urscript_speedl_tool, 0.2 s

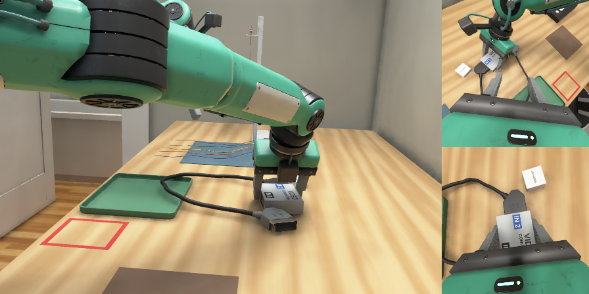R 120 277 812, -2 86 50, 100 0 5, 70. L -15 125 828, 37 78 -50, -81 1 -59, 58. Camera 297, 1 23 97, 100 -3 0

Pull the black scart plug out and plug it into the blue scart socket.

speedl(in_tool([-0.005, 0.000, 0.010, 0.00, 0.00, 0.00]), a=5) # right
rq_move(117) # right
speedl(in_tool([0.000, 0.000, 0.000, 0.00, 0.00, 0.00]), a=5) # left
rq_move(121) # left
